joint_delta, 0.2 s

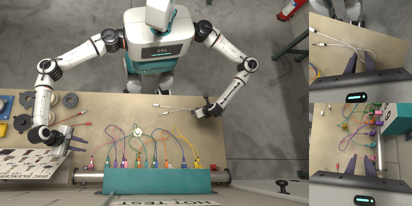R joints 88 70 -80 68 110 -89 -72, 509 -454 222, 15 40 -90, 94 -33 1, 30. L joints 77 49 -95 99 94 -85 -116, 384 227 52, -28 -7 -96, -24 97 1, 29. Torso joints 356. Base. Camera 654 -210 1214, -30 15 -94, 19 98 9

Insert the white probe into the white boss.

L524511522520529471532500
